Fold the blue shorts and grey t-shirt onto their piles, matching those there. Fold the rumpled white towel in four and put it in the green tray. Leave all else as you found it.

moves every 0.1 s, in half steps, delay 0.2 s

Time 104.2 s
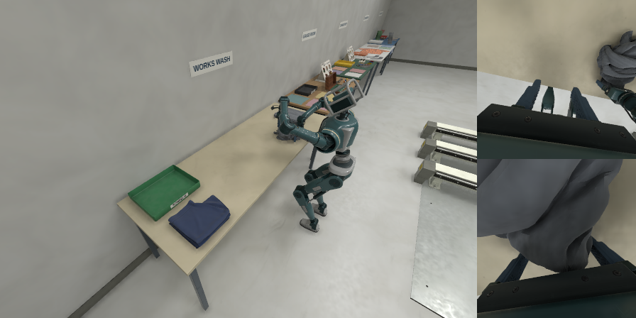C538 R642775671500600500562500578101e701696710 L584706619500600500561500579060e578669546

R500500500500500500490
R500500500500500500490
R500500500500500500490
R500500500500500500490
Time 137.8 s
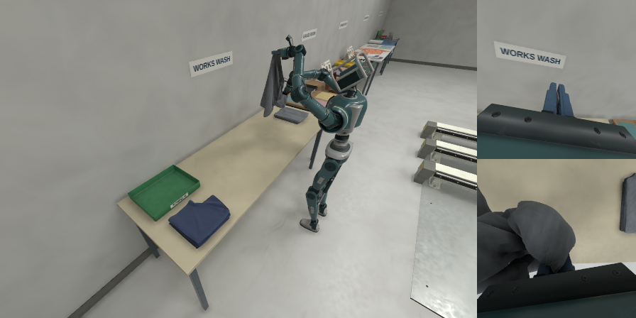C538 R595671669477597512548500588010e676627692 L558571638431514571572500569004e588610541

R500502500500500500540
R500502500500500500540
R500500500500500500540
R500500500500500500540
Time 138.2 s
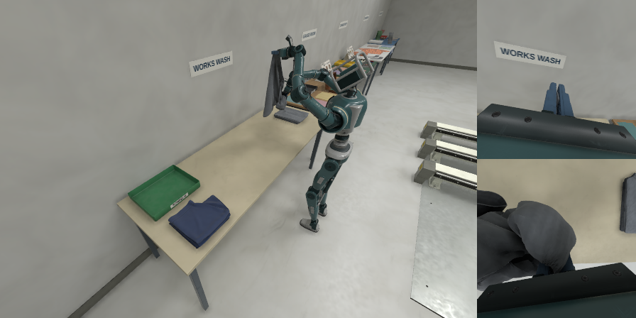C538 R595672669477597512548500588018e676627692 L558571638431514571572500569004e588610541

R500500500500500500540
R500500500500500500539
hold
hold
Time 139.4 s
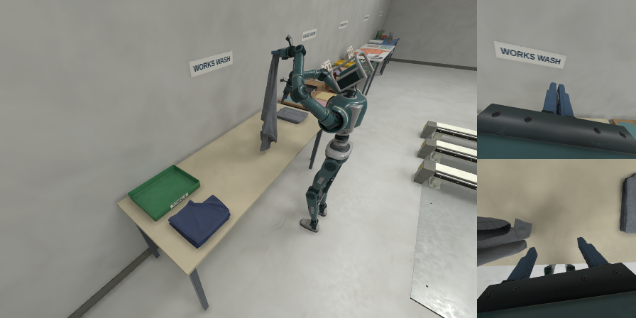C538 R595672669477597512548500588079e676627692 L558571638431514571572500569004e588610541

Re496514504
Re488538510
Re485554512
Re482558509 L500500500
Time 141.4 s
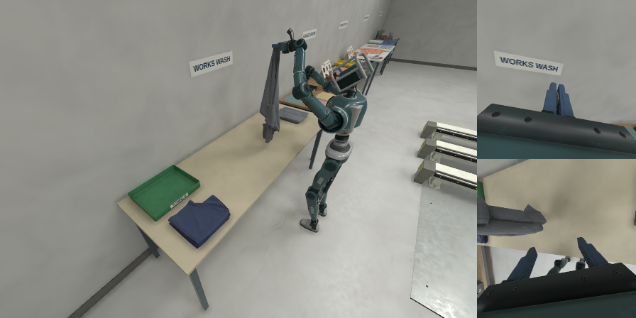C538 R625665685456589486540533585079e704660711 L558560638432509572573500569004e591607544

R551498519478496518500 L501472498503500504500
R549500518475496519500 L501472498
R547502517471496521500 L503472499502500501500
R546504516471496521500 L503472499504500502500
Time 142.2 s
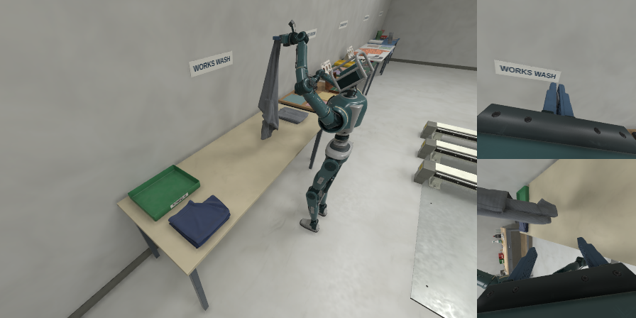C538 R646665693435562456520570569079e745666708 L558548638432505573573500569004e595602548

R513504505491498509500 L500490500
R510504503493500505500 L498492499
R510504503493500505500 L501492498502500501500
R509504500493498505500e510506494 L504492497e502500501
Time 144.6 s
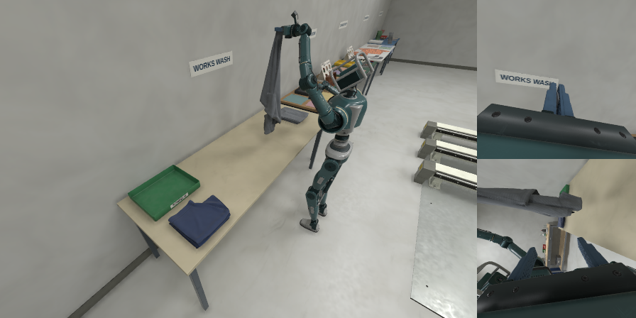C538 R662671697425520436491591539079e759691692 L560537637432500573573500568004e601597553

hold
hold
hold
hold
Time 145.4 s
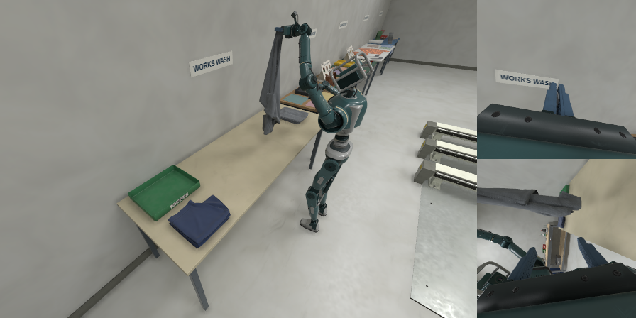C538 R662671697425520436491591539079e759691692 L560536637432500573573500568004e601597553

hold
hold
hold
hold
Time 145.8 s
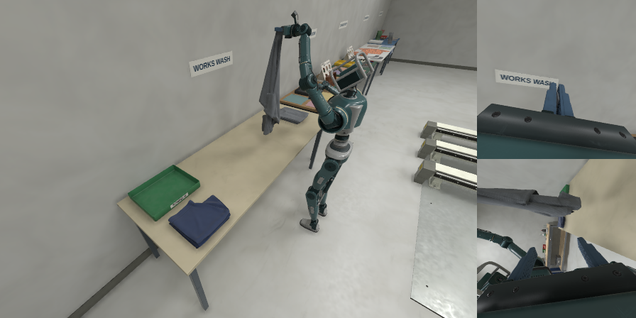C538 R662671697425520436491591539079e759691692 L560536637432500573573500568004e601597553

hold
hold
hold
hold
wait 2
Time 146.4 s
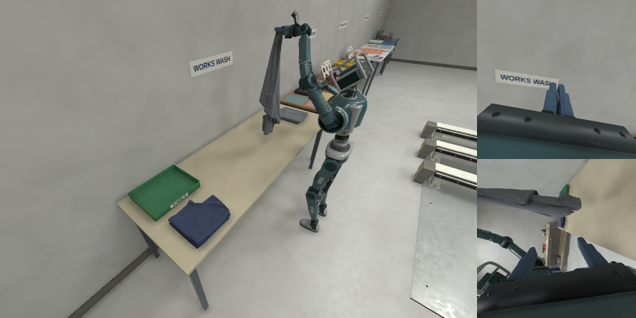C538 R662671697425520436491591539079e759691692 L560536637432500573573500568004e601597553

hold
hold
hold
hold
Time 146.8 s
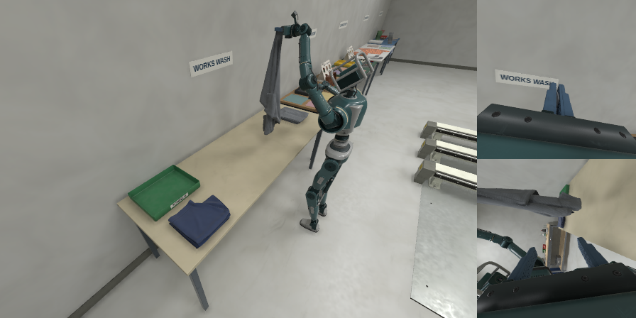C538 R662671697425520436491591539079e759691692 L560536637432500573573500568004e601597553

hold
hold
hold
hold
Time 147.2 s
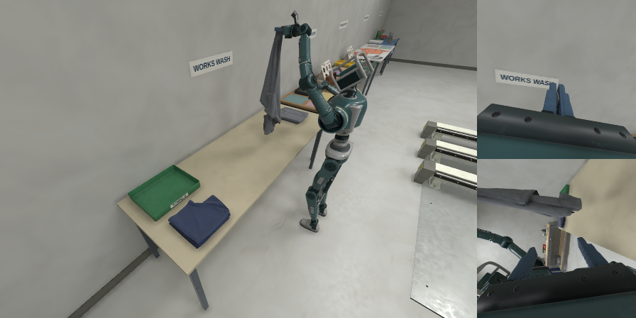C538 R662671697425520436491591539079e759691692 L560536637432500573573500568004e601597553

hold
hold
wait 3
R477490479512504508497e483520498
R456478460522506514500e462540499
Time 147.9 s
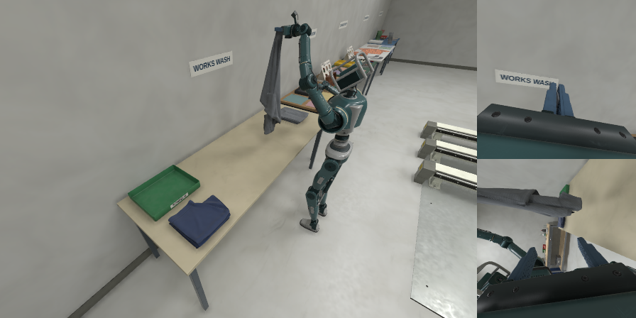C538 R662671697425520436491591539079e759691692 L560536637432500573573500568004e601597553

R445472450528508516497e448544501
R442472450528508516494e446538504
R444472451529508517500e454518510
R446472452528508516500
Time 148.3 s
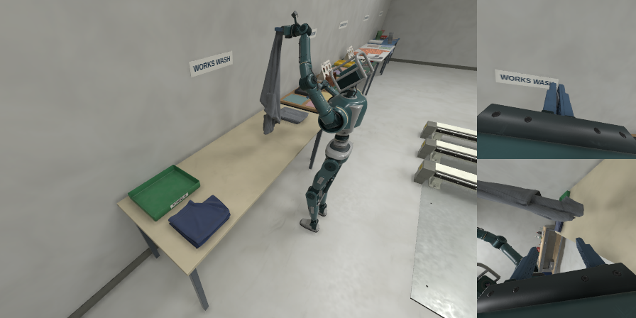C538 R653667689421522443485583554071e750699693 L560536637431500573573500569004e601597553

R446472452528508516500
R446472452528506516494
R446472452529506517500
R445472454528508516500
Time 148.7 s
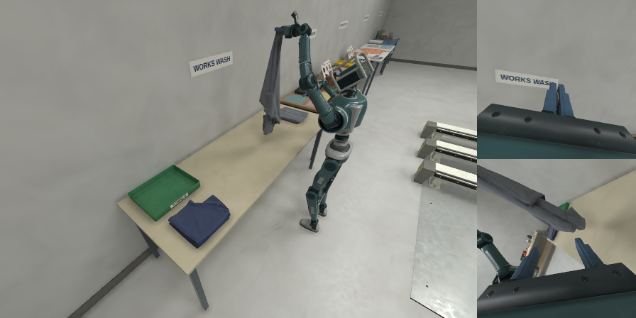C538 R642662680416523451480570568070e745698696 L560536637431500573573500569004e601597553

R445474454528508516500
R446474452528508516494
R446472452528508516500
R446472452528508516500
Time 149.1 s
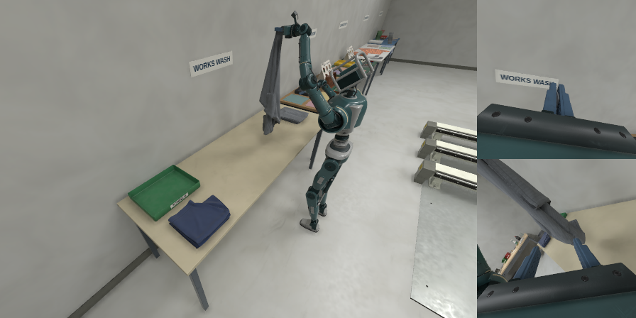C538 R630656670411522460476552582064e735694701 L560536637431500573573500569004e601597553

R446472452528508516500
R446472452528508516495
R446472452528508516500
R446470452528508516497
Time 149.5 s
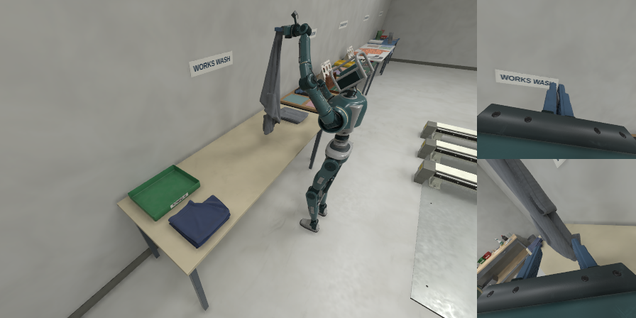C538 R619650660407518470476531592058e717691704 L560536637431500573573500569004e601597553

R446470452530508515500
R451472455527506514500e413486476
R470482471517504511500e446494482
R489494490
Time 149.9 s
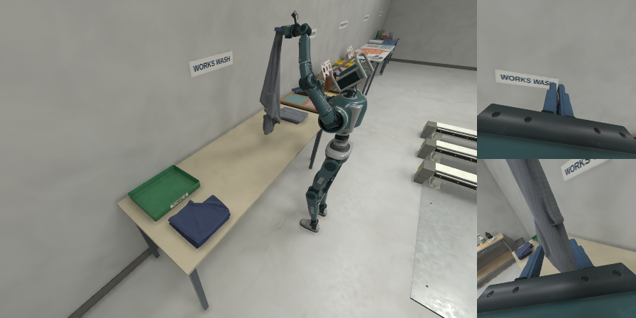C538 R607644649403513478479508597050e697688702 L560536637431500573573500569004e601597553

hold
R502500501
hold
hold
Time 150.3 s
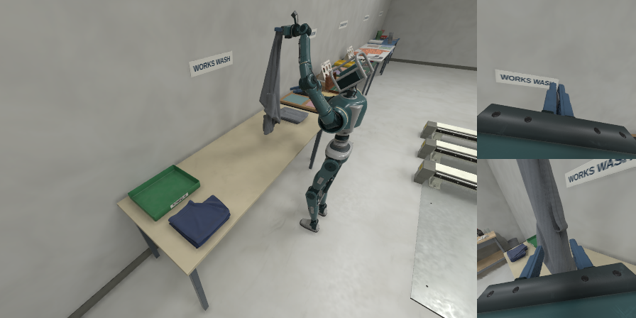C538 R603641646402509481481500598050e690688700 L560537637431500573573500569004e601597553

hold
hold
hold
hold
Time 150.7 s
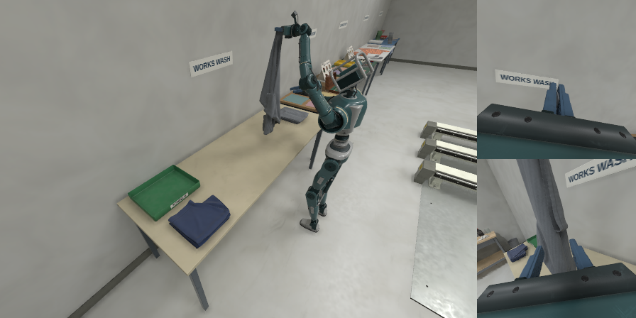C538 R603641646402510481481500598050e690688700 L560536637432500573573500568004e601597553

hold
hold
hold
hold
hold
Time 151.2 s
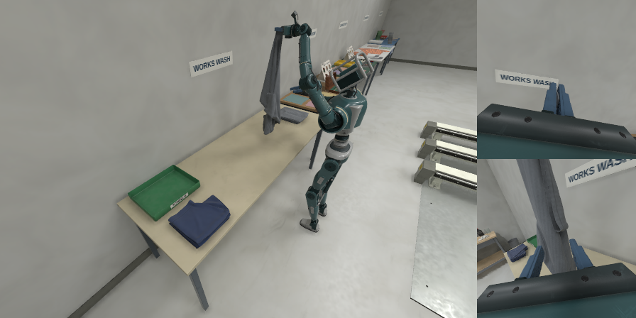C538 R603641646402510481481500598050e690688700 L560536637432500573573500568004e601597553

hold
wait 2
R497500501500500500495
R487498504501506498500
R475494505499512497493
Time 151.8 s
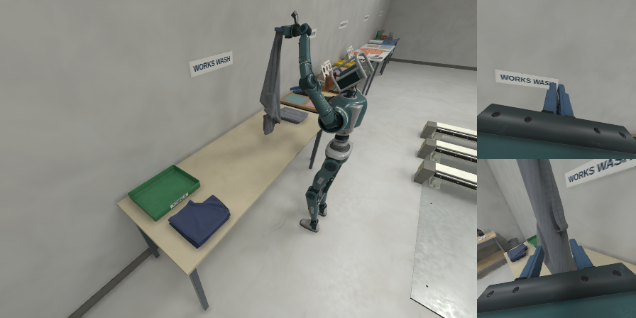C538 R603641646402510481481500598050e690688700 L560536637432500573573500568004e601597553

R468494506499516497500
R466496505501516498496
R468496506501516498500
R470496507501516498500
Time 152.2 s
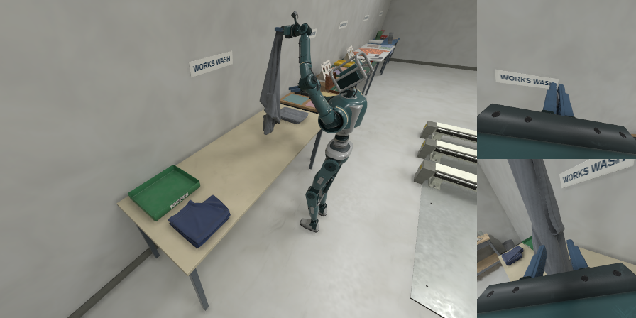C538 R598640647401511489489500599037e683685697 L560537637431500573573500569004e601597553

R469498504501512498500
R468500502500506500500
R468502502
R468502502
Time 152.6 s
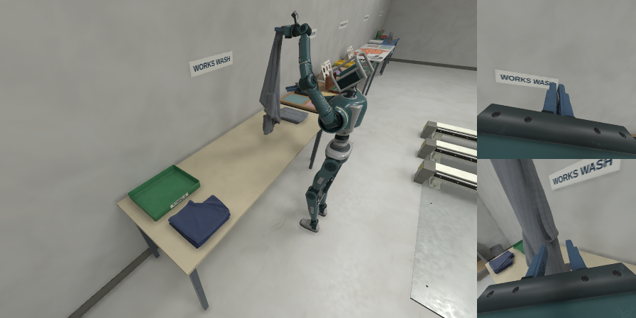C538 R592640648401512499499500600036e678683695 L560536637431500573573500569004e601597553

R469502500e485502486
R470504498
R470506498
R469506500
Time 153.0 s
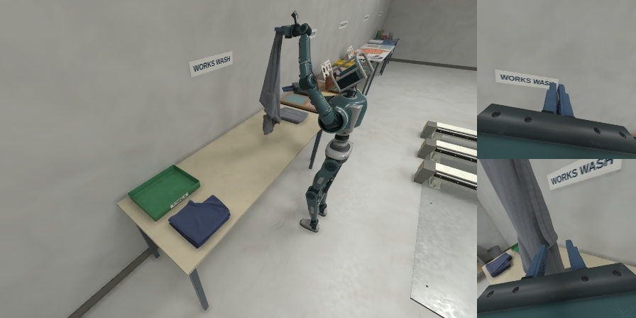C538 R584640648401512499499500600036e674683692 L560536637432500573573500568004e601597553

R469506500
R471506499
R481504497
hold
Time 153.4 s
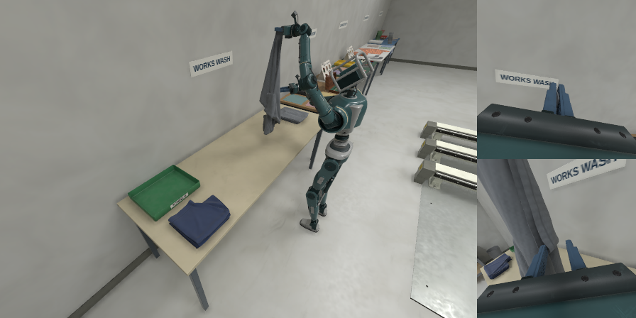C538 R577642648401512499499500600036e671683690 L560537637431500573573500569004e601597553

hold
hold
hold
hold
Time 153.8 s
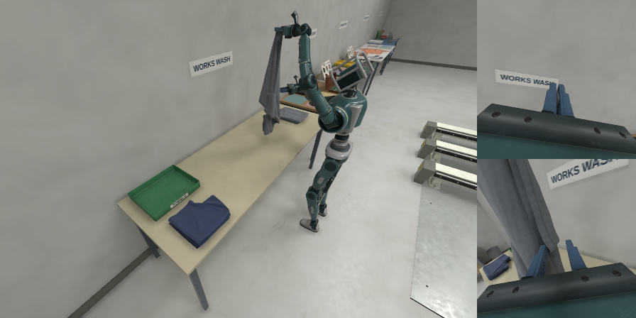C538 R576642648401512499499500600036e671683689 L560537637432500573573500568004e601597553

hold
hold
hold
hold
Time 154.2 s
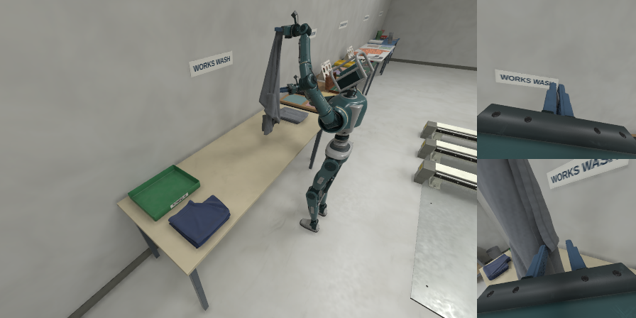C538 R576642648401512499499500600036e671683690 L560537637432500573573500568004e601597553

hold
hold
hold
hold
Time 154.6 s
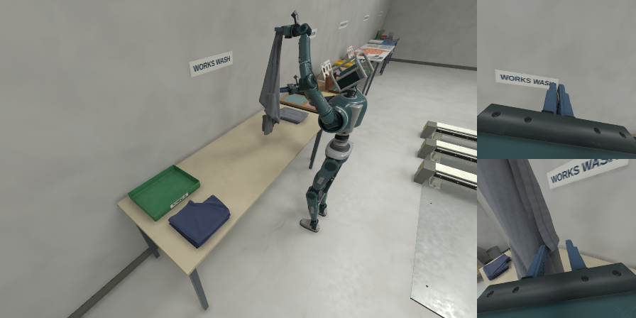C538 R576642648401512499499500600036e671683689 L560537637432500573573500568004e601597553

hold
hold
hold
hold
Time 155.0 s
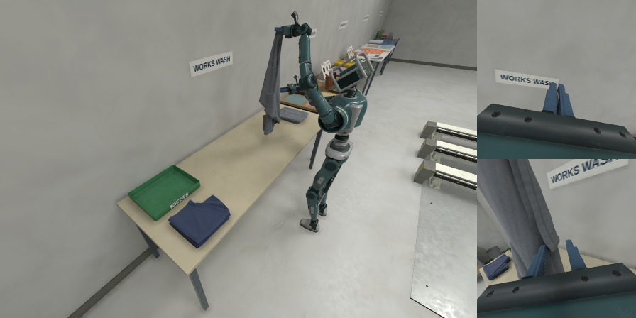C538 R576642648401512499499500600036e671683690 L560536637432500573573500568004e601597553

hold
hold
hold
R504498502500508496500
R506498505499516493500
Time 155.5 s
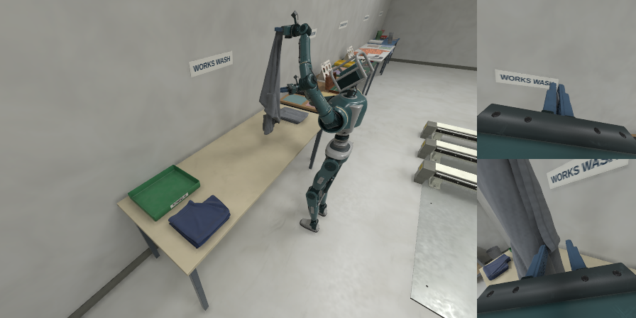C538 R576642648401512499499500600036e671683690 L560536637432500573573500568004e601597553

R509498505499520493500
R506500505500520491500
R504500506500520491500e479472492
R502500505500518491500e483462498
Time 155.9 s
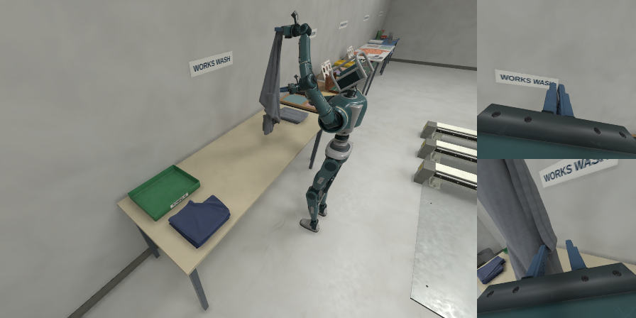C538 R577642649402516508509501600036e668681688 L560536637431500573573500569004e601597553

R500502504499514493500e491464504
R496502503e496470504
R491504504e503484508
R487504504500502500500e500484504
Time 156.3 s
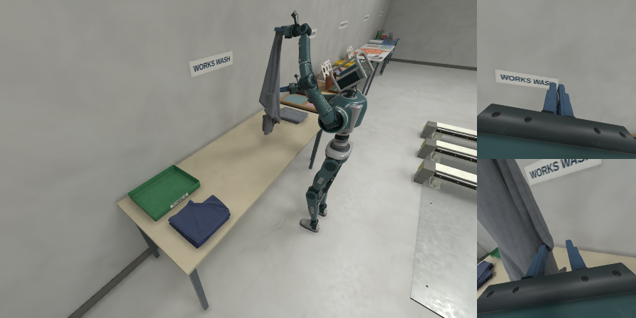C538 R577642650405522520521500598036e665674688 L560536637432500573573500568004e601597553

R481504506e500484504
R480504503e500484504
R487504503
R496502500
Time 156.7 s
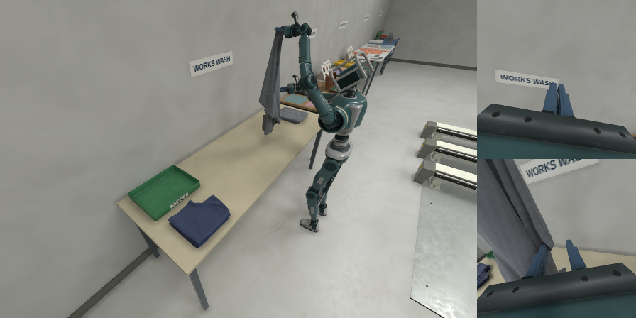C538 R574643650405522522523500597036e665671689 L560536637432500573573500568004e601597553

hold
hold
hold
hold
hold
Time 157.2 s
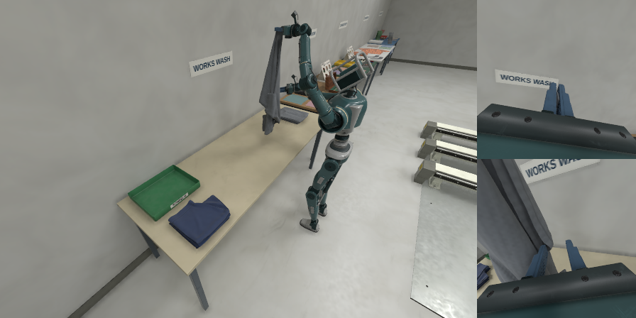C538 R573643651405522522523500597036e665670689 L560536637432500573573500568004e601597553

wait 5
R495502502
R490504502500500500491
R492504498
R495502493500500500488
R497500492
R498500490500500500481e499488502
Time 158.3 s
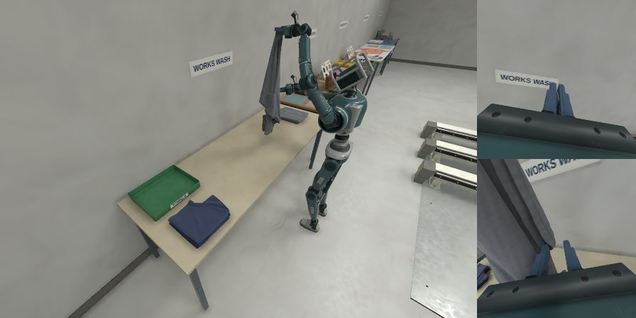C538 R571644651405522522523500597027e665670689 L560537637432500573573500568004e601597553

R498500490e499488502
R497500492e496490498
R497500492e496492498
R498500495e499486502
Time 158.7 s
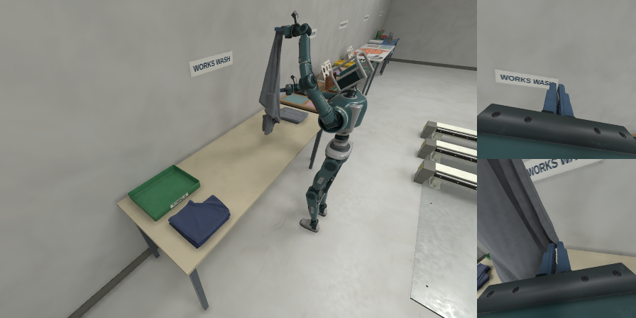C538 R571644649405522522523500597000e664668688 L560536637432500573573500568004e601597553

hold
hold
hold
hold
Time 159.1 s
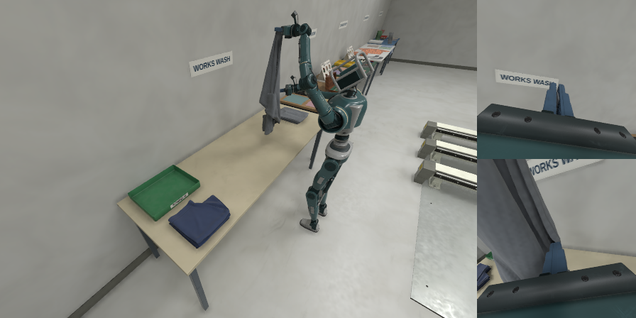C538 R570644648405522522523500597000e664666688 L560537637431500573573500569004e601597553

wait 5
R519498503500492500500
R536494509499486502500
R545492514501484503500
R544494511501482503500
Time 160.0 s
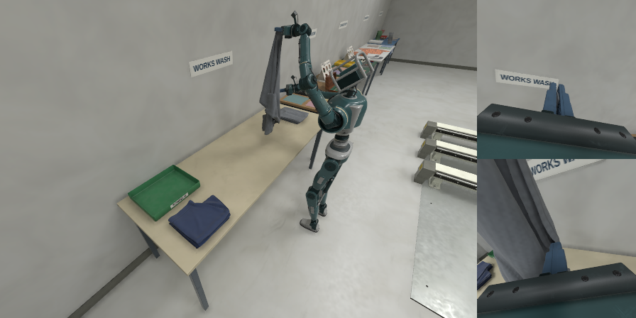C538 R573644648404522519519500598000e665666689 L560537637432500573573500568004e601597553

R542494510499482502500
R542494510499484502500
R541494512500484500500
R539494511500484500500
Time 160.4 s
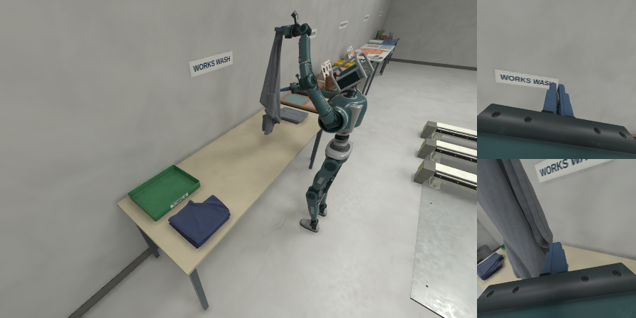C538 R583642651402520505505500600000e677669699 L560537637432500573573500568004e601597553

R526496506499490502500
hold
hold
hold
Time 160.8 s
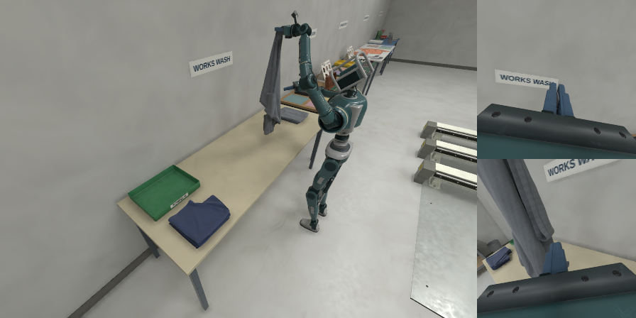C538 R589641652402520498498500600000e684669703 L560536637432500573573500568004e601597553

hold
hold
hold
R499500502
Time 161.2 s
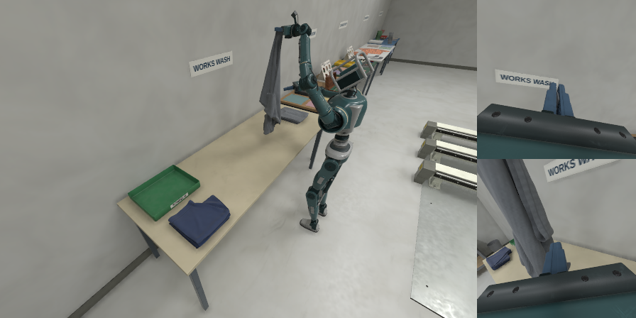C538 R588641652402520498498500600000e684669703 L560536637432500573573500568004e601597553

hold
hold
hold
hold
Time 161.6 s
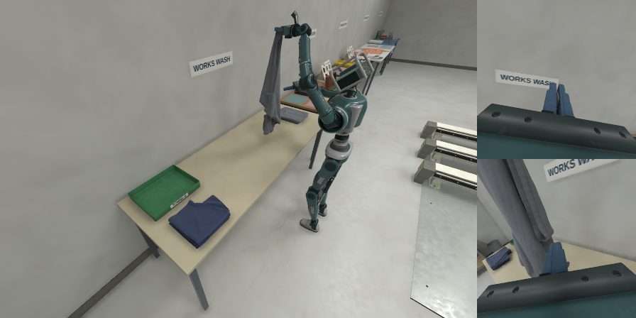C538 R588641653402520498498500600000e684669703 L560536637432500573573500568004e601597553

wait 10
R519502512502500496510 L469510525500498500500
R538506526501498494509 L436522551
R545510536499498493500 L423534564498498499500
R541516534499500493505 L430534559498498499500
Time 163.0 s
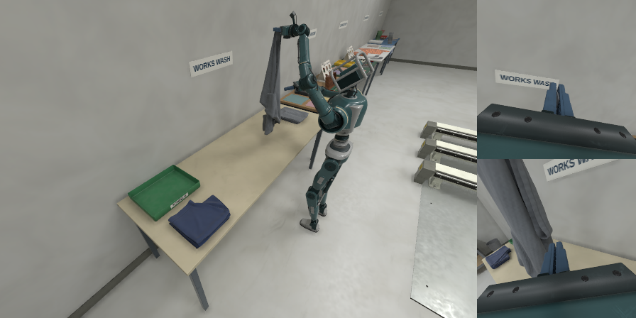C538 R591642654402521498498500600006e685669704 L556538640431501572572500569004e601597554

R540516527501500494500 L437534549500496500500
R541518525502500492507 L443536543500496500500
R539522524500500491500e549508514 L449538539
R537526525499500493504 L454542537498498499500
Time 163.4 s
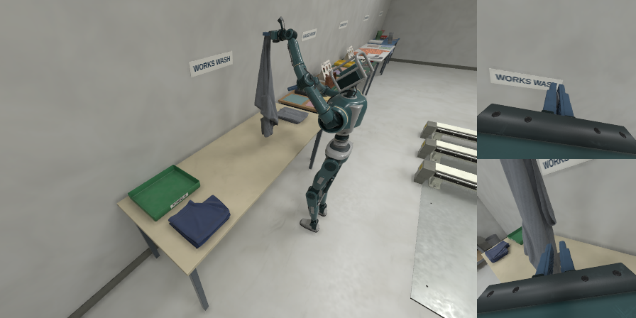C538 R600645661403526498497500600017e697669708 L541545652430502571571500570004e602600568

R533528523501500494500 L461542532
R532528521502500492504 L466542528500496500500
R531528518500498491500 L471542521
R530530515499498493505 L478546516
